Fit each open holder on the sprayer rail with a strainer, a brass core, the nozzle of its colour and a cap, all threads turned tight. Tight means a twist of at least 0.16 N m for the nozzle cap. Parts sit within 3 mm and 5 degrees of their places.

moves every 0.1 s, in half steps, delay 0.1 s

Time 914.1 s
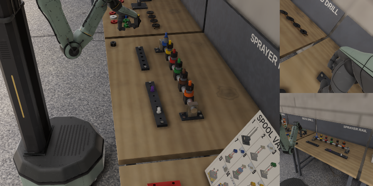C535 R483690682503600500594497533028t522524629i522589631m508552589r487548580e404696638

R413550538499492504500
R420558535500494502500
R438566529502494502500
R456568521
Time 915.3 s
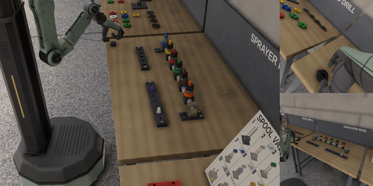C535 R457713693500600500591500541028t522524629i522589631m508552589r487548580e380699623

R500528498t500505500i501495500
R498528498t500505500
R498522500t500504500i501495500
R500514502t500503500i500495500
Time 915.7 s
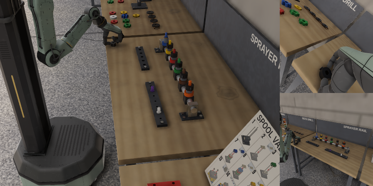C535 R457719693500600500591500541021t522528629i523585631m508552589r487548580e378698621

Ri500495500
Rt500502500i500495500
Rt500499499i500499499
Rt501503498i501497498m500500497r500500497
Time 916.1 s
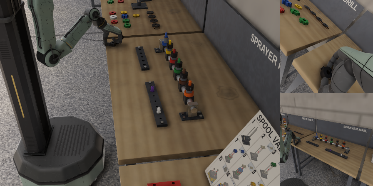C535 R457720693500600500591500541018t522529629i523580631m508552589r487548580e378698620

Rt501506497i501495497m500500496r500500496
Rt501506498
Rt500506499i501492498m500500496r500500497
Rm500500496r500500497
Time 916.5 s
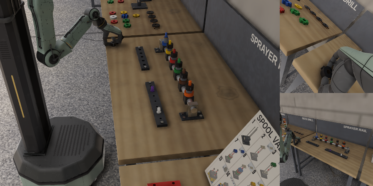C535 R457720693500600500591500541016t523531628i523580630m508552586r487548576e377698620

R500498498m500500496r500500497
R500488498t500506498m500500496r500500497
R502472498m500500496r500501497
R513448497
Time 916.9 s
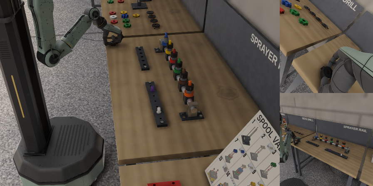C535 R457718693500600500591500541016t522531629i523580630m508552580r487549572e378698620

R525428491500502500500m500501497r500501497
R541422481500504500500
R557426474498506500500
R571434469498506502500m500501499r500502498
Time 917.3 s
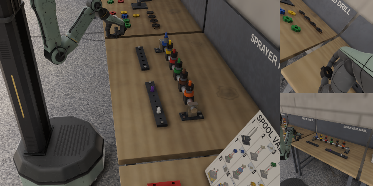C535 R464703690500600501592499539016t522531629i523580631m508553577r487550569e385699628

R577444466500508502500
R582454463500508500500
R585460462498508498500
R585464460498508500500
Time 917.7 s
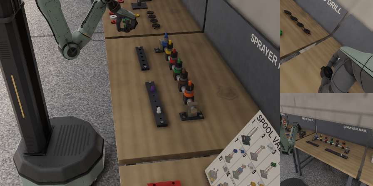C535 R482691682500600501594500534017t522531629i523580631m508554576r487552567e402697637

R587468460500508500500
R589474461500510498500
R589476461498510498500
R589478459498510498500
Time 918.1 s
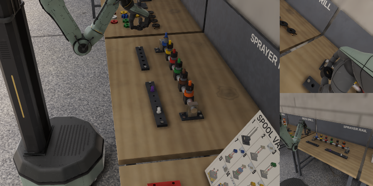C535 R501685674500600501596500528017t522531629i523580631m508554576r487552567e418692640

R591484459500508498500
R591488459500508498500
R589490459498510498500
R580496463498508498500
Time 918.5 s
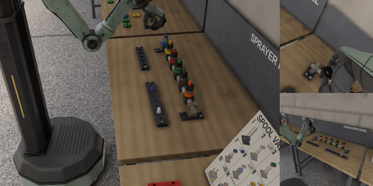C535 R519682666499600501597500522017t522531629i523580631m508554576r487552567e433685639

R568502470500506498500
R548506480500506498500
R525508489
R509506498
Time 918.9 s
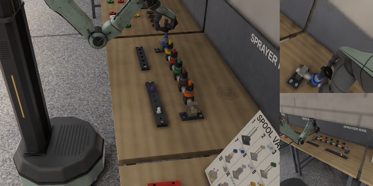C535 R535682659499600500599501517017t522531629i523580631m508554576r487552567e442680637

hold
R500502502
hold
hold
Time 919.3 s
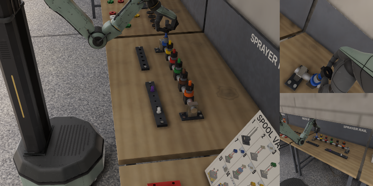C535 R535682659500600500599500517017t522531629i523580631m508554576r487552567e442680637

R500506500
R502512502
R502518502
R500522500
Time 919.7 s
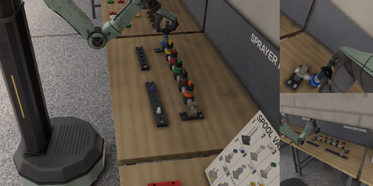C535 R536684659500600500599500517017t522531629i523580631m508554576r487552567e441681637

R498522500
R500522500
R500520500
R500520500
